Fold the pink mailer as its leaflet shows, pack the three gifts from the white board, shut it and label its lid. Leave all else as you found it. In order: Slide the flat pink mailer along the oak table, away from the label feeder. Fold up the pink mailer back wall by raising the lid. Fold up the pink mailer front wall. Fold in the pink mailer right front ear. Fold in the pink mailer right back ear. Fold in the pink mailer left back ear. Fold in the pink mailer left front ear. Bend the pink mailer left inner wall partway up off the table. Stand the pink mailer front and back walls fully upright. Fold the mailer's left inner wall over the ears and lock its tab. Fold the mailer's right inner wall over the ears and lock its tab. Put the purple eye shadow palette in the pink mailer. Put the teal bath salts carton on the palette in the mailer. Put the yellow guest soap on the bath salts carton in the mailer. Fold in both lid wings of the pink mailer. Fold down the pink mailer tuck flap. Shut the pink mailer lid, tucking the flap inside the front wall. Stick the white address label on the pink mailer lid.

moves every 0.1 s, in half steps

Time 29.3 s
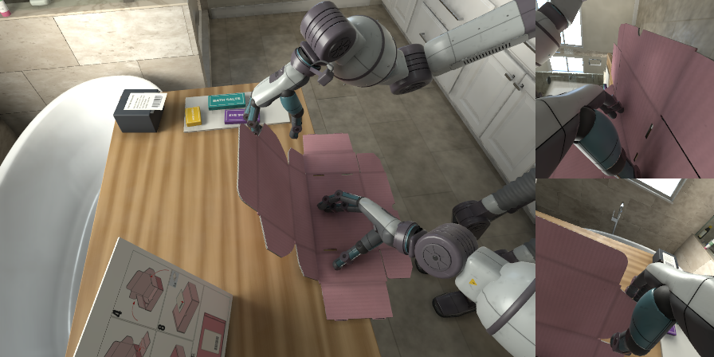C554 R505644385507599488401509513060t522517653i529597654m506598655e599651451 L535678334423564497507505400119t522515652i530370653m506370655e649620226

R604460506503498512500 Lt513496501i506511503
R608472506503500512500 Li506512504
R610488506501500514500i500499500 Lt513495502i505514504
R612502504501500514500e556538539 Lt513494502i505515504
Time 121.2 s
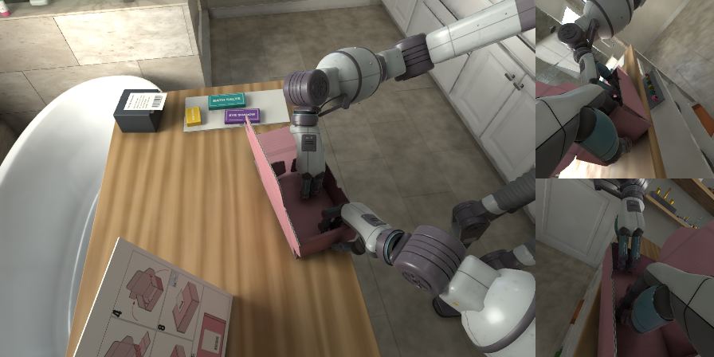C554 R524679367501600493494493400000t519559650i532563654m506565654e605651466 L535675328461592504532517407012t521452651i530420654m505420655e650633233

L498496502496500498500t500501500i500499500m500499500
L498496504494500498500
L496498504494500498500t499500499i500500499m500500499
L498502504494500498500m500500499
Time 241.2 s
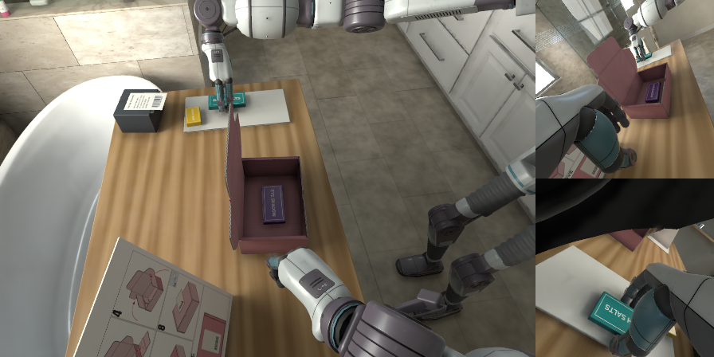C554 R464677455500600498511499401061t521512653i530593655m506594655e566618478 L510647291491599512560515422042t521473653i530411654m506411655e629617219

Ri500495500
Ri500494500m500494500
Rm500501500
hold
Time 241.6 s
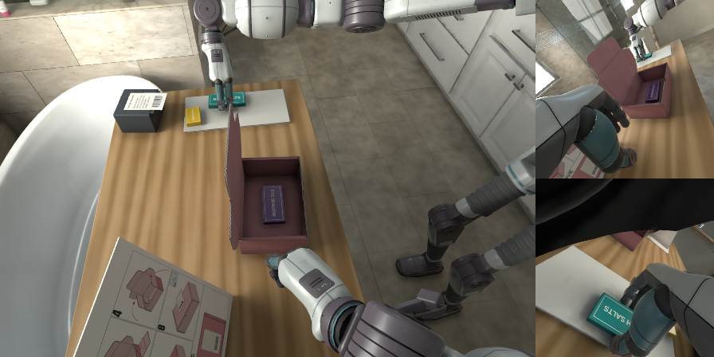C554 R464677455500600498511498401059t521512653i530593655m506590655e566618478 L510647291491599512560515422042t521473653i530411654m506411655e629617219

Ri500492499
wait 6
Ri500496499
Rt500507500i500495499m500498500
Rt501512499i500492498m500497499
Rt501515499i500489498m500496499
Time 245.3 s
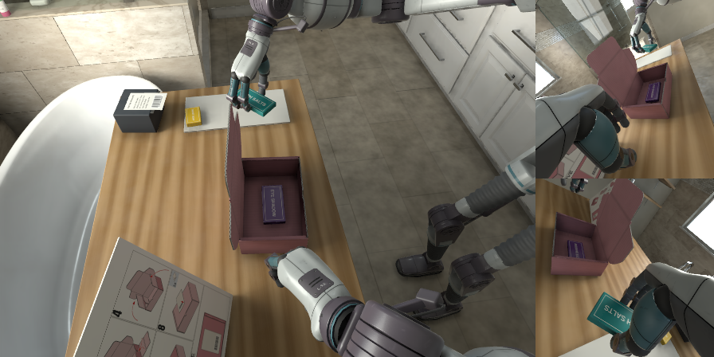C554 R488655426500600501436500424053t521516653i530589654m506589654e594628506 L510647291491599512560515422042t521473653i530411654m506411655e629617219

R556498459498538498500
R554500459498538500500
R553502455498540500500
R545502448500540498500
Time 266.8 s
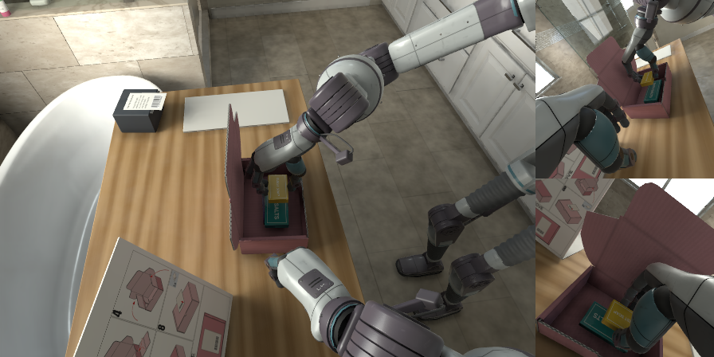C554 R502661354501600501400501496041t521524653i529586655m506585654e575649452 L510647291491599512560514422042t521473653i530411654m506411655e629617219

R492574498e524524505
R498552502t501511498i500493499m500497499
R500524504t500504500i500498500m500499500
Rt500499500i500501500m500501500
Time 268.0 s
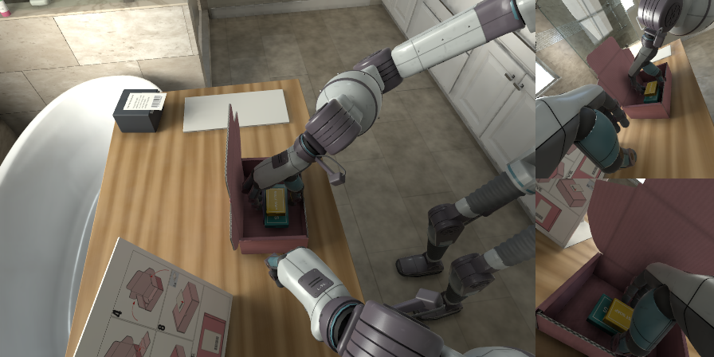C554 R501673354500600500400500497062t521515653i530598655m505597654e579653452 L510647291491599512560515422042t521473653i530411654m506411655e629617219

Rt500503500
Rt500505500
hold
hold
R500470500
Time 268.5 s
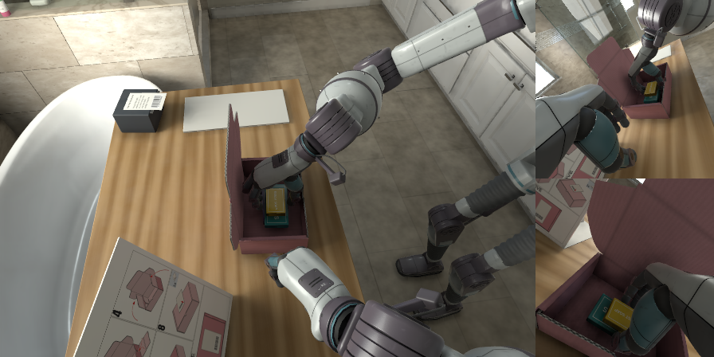C554 R501673354500600500400500497058t521519653i529597655m505597654e579653452 L510647291491599512560515422042t521473653i530411654m506411655e629617219

R500438500
R498416498
R502426500502496500500t500501500i500497500m500498500e470468494 L500500500500502502500
R502446508506486506500t500504500i500494500m500495500 L496498504495510510500
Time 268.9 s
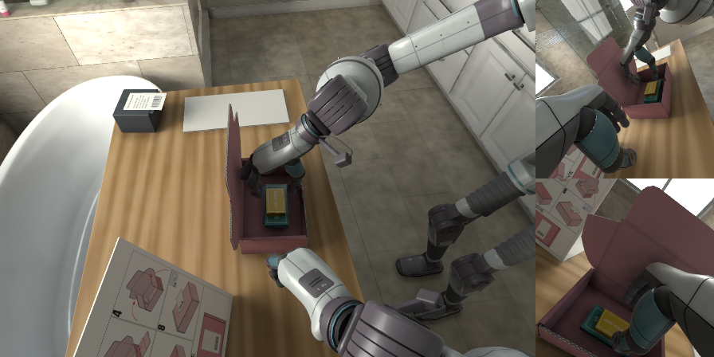C554 R501657354499600501400499495056t521520653i529595655m505596654e574649451 L510647291490599511559515421042t521473653i530411654m506411655e629617219

R503472518511474513500 L490494507493522518500
R503490524513468517500t500504500i500495500m500495500 L487494511491528524500
R503492524513466517500t500504500m500496500 L487494509491528524500
R503490524513466517500t500499500m501500500 L488494507491528524500
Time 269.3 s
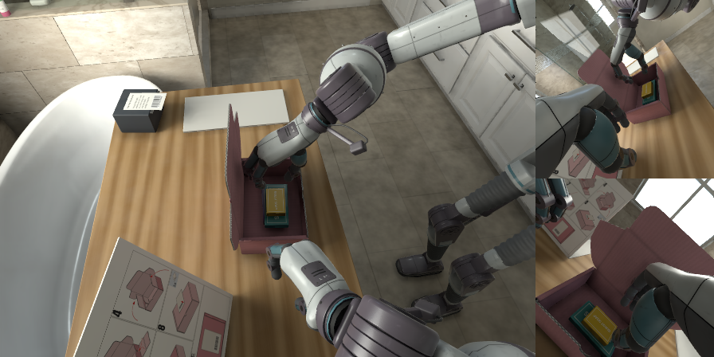C554 R501655359487599509404490473045t522524653i529589655m505590654e574645460 L507646293477597508541517411042t521473653i530411654m506411655e628619220

R505490524513466517500t500503499i500497499m500499499 L488494505491528524500
R505490524513466517500t500501500i501500500m500499500 L488494507491528524500
R505492526513466517500t500502500i500499500m500499500e511472563 L488496507491528524500
R503490526513466517500t500506499i500496499m500498500 L486496507491528526500
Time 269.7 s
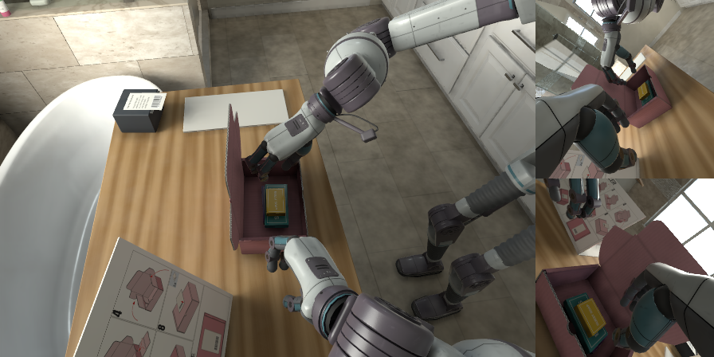C554 R501653364473595513416483449043t522526653i530588655m506590654e576640472 L504645294462592508519516403042t521473653i530411654m506411655e626620222

R503490526513466517500t500501500i500501500m500500501 L488496507491528524500
R503490526513466517500m500500501 L488496507491528524500
R505492526513466517500m500500501 L488494505491528524500
R505492526513466517500m500500499 L488496505491528524500
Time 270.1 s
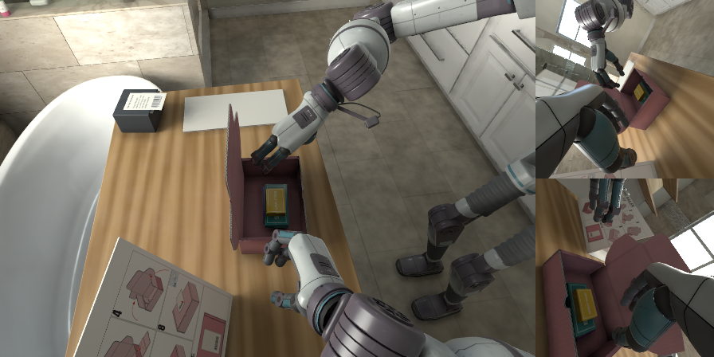C554 R501651369458590514432480429042t522527653i530589655m506589655e579635483 L501643296449585511498511401042t521473653i530411654m506411655e625622223

R503490526513466517500m500500499 L486496505491528524500
R502490528513466517500 L486498507491528524500e490502507
R502494528513466515500 L486496505491528524500
R504492528513466515500 L486496505491528526500
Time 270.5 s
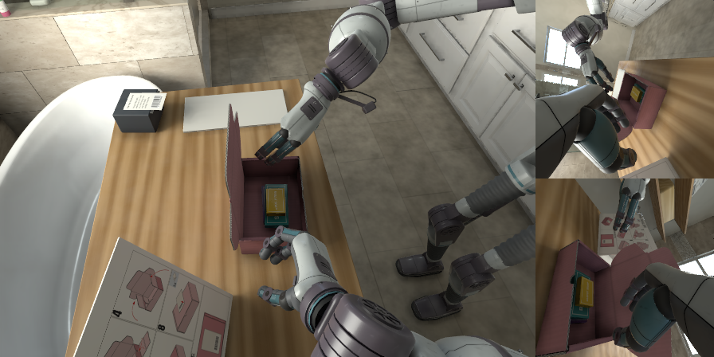C554 R501648374445583511454481413042t522527653i530589655m506589654e583628495 L497642297438577517477503403042t521473653i530411654m506411655e623623225

R502492528513466517500 L486496505491528524500
R502490528513466517500 L486498505491526524500
R500492528513466517500 L484494505491526524500
R500492530513466517500 L486496505491528524500
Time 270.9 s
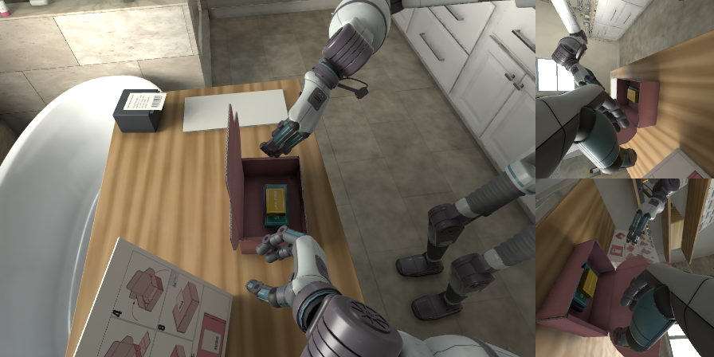C554 R501646380433575504478486404042t522527653i530589655m506589654e587620505 L494641299430567525459491409042t521473653i530411654m506411655e621624227

R500492530513466517500 L484496503491528524500
R498492530513466517500 L484498503489528523500
R496492530513466515500 L484496503489528525500
R494492530515466515500e510436535 L484496503491528526500
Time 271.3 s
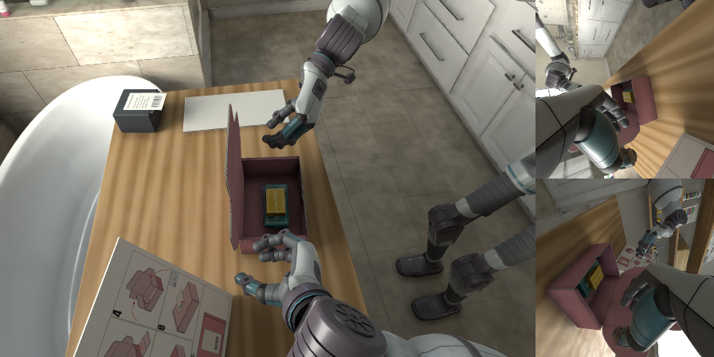C554 R501644385425566494503494400042t522527653i530589655m506589654e592610513 L491640300425556536444476420042t521473653i530411654m506411655e617625230

R492490530515466517500e508436531 L484496505491526524500
R490492528513466517500 L482496505491526524500
R486492527513466517500 L480494505491526524500e479492511
R484494527513466517500 L473492509491524522500
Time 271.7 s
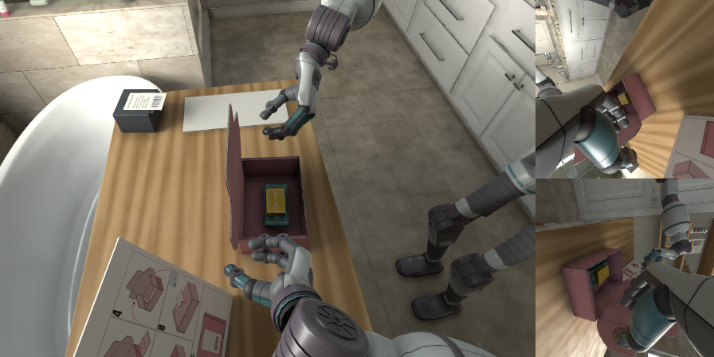C554 R499642391421558482526506404042t522527653i530589655m506589654e593598519 L487638301424546547436462433042t521473653i530411654m506411655e614625232

R483494525515466517500 L467490510493520518500
R483496525515466515500 L475494509495512510500
R479494523515464517500
R479494521515464517500
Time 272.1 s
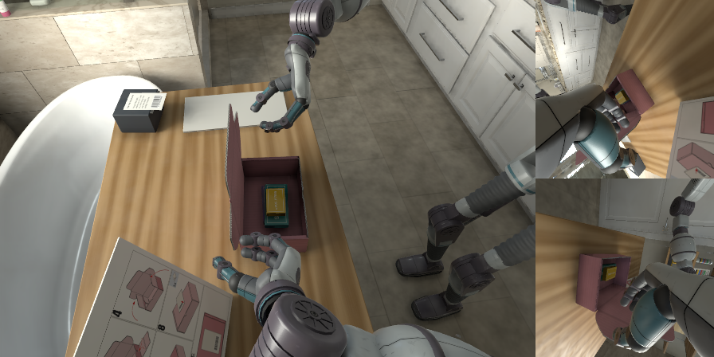C554 R495641395421551468547519414042t522527653i530589655m506589654e594593520 L483637303425543551433456440042t521473653i530411654m506411655e609624235

R479496519515466517500
R477494517515466517500 L500498500500500500500
R473496517513466517500
R471498518513466517500
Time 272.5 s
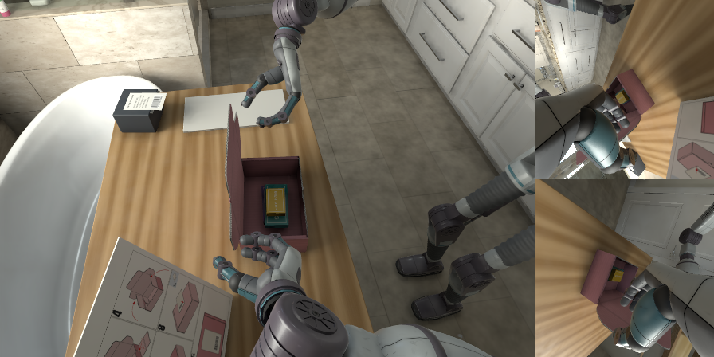C554 R490640398425546453563533430042t522527653i530589655m506589654e592596519 L483637303425543551433456440042t521473653i530411654m506411655e609624235

R469498518513468517500
R457490524513474515500e475498481
R446488527509480511500e473496478
R459490520506490506500
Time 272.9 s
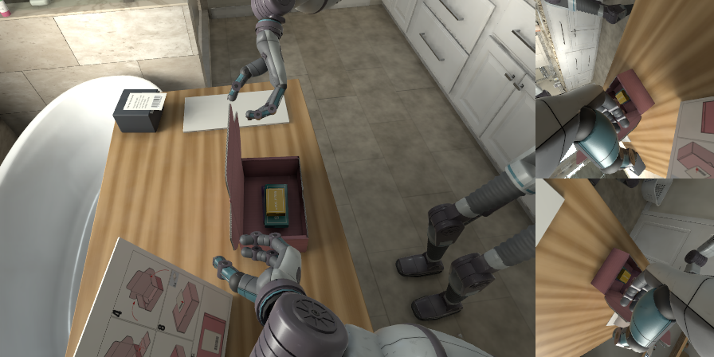C554 R482638402430543443571543445042t522527653i530589655m506589654e588596515 L483637303425543551434456440042t521473653i530411654m506411655e609624235

hold
hold
L502498500
hold
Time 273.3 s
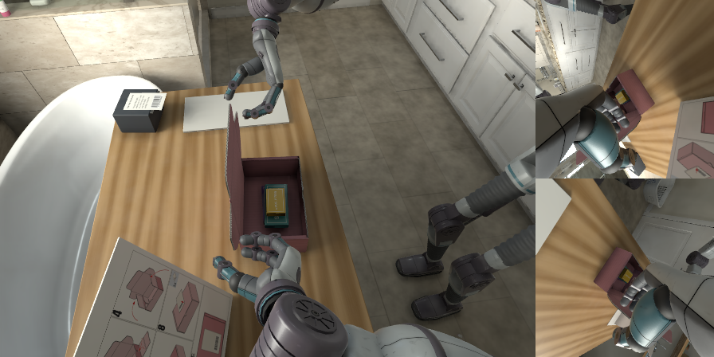C554 R481638403430543444571544445042t522527653i530589655m506589654e587597514 L483637303425543551433456440042t521473653i530411654m506411655e609624235

hold
hold
L498502500
hold
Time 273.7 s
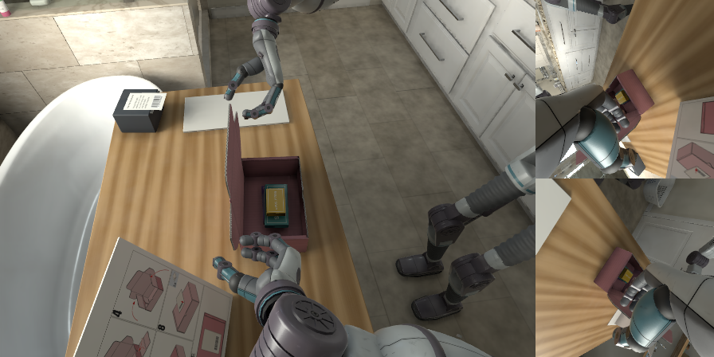C554 R481638403430543444571544445042t522527653i530589655m506589654e587596514 L483637303425543551433456440042t521473653i530411654m506411655e609624235

hold
hold
R499514488500502500500 L495512512
R499528476500504498500 L493524526500502500500
R500536466500504498500 L492534538
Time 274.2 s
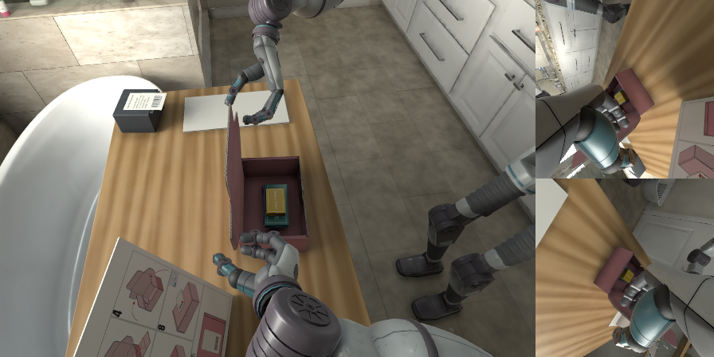C554 R481642400429544445570544444042t522527653i530589655m506589654e586598513 L482640306426543552433456440042t521473653i530411654m506411655e608625237

R498532466 L494530538
R500530466500502500500 L498530538
R502528466 L502528534
R501516478 L501518522
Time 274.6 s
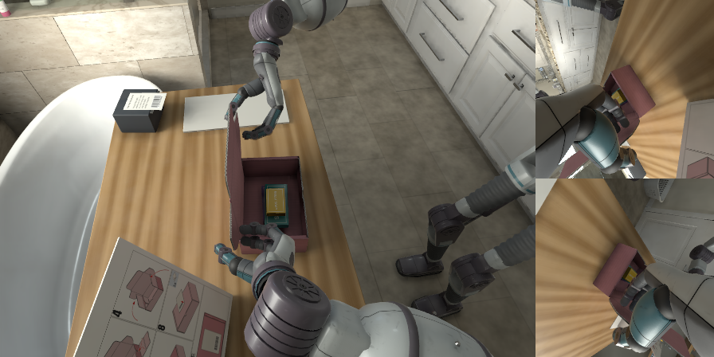C554 R481647393428544446570544443042t522527653i530589655m506589654e583601509 L482646313426543552433456440042t521473653i530411654m506411655e607629240

hold
R500500500
Rt500501500i500498500m500499500 Lt500497500i500501500m500502500
Rt500505500i500495500m500496500 Lt500494500i500504500m500506500
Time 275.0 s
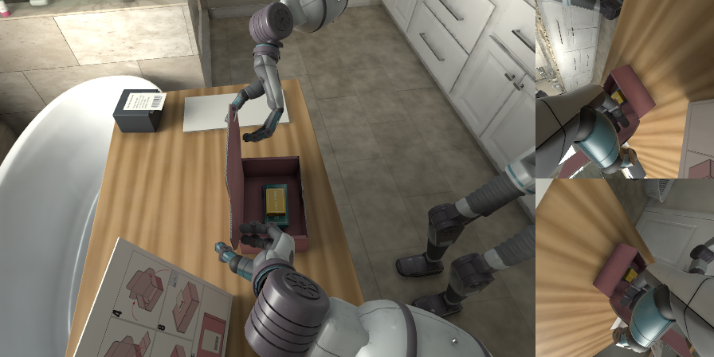C554 R481648393428544446570544443041t522527653i530588655m506589654e583601509 L481646314426543552433456440040t521472653i530411654m506412655e607629241

Ri500495500 Lt500494500
Ri500495500m500496500 L500500500t500495500i500504500m500506500
Rt500503500i500495500m500496500 Lt500496500i500504500m500506500
Rt500503500i500495500m500496500 Lt500496500i500504500m500506500
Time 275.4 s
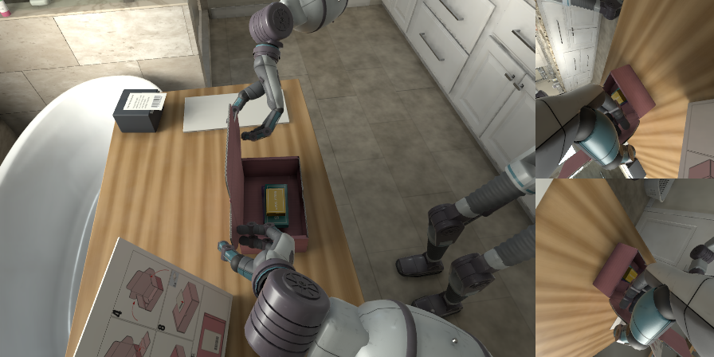C554 R481648393428544446570544443031t522532653i530582655m506584654e583602509 L481646314426543552433456440027t522466653i530416654m506419655e607629241

Rt500503500i500495500m500496500 Lt500496500i500504500m500506500
Rt500504500i500495500m500496500 Lt500496500i500504500m500506500
Rt499504500i500495500m500496500 Lt500496500i500504500m500506500
Rt499504500i500494500m500496500 Lt500501500i500504500m500500499
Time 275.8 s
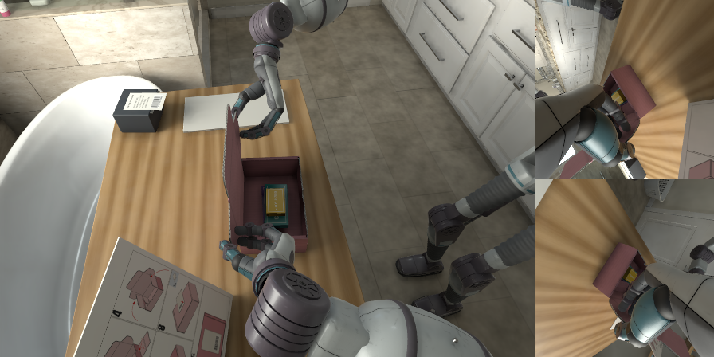C554 R481648393428544446570544443021t522536653i530576655m506579654e583601509 L482646314426543552433456440020t522463654i530421654m506424656e607629241

Rt500501500i500494500m500495500 Li500504500
Rt500499500i500494500m500495500 Li500504500
Ri500499499m500495500 Li500505500
Rt500499500i500500499m500495500 Li500505500
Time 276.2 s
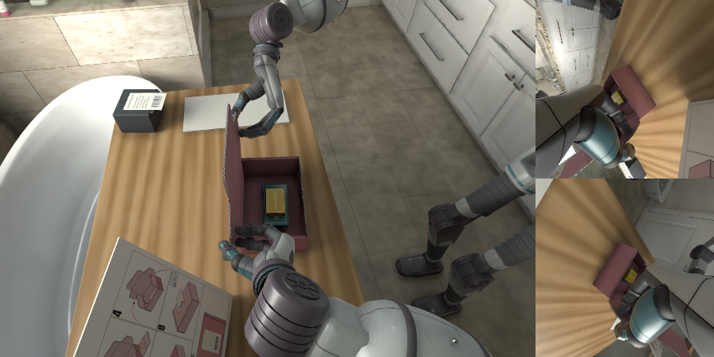C554 R481648392428544446570544443018t521535653i530572655m506574655e583602509 L481646314426543552433456440019t522464653i530426655m506423654e607629241

Rt500502500i500498499m500501500 Li500505500
Rt500507499i500494499m500499499 Lt500496499i500501499
Rt501513497i500491498m500498498 Lt500491498i500504498m500502499
Rt501515496i499489497m500496498 Lt501485496i499507497m500504499
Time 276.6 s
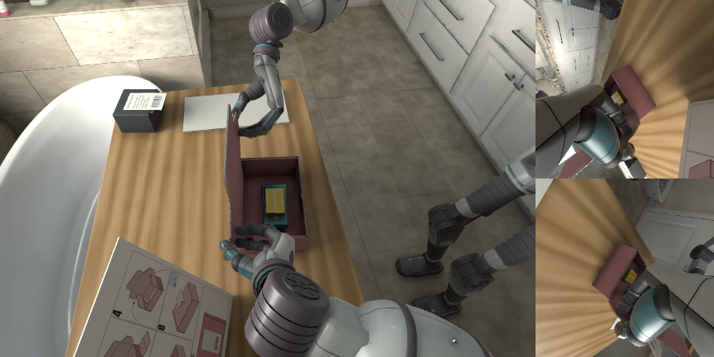C554 R481648393428544446570544443013t522538653i530570655m506573654e583601509 L482646314426543552433456440015t522461653i530428654m506424654e607629241

Li499508497
Ri499489496m500496499 Li499509497m500503499
Ri500489496 Li500509497m500503499
Ri500489496 Li500509497m500503499
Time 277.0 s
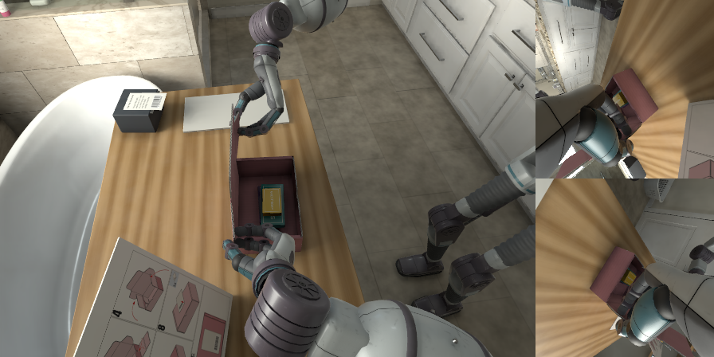C554 R481648393429544446570543443008t522541652i530568654m506570653e583602509 L482646314426543552433456440008t522457651i530429654m506427653e607629241

hold
hold
R510500497500516498500e507484512 L512500505500484498500
R520500493500530496500e513474521 L522502509500470496500t500492498m500502499
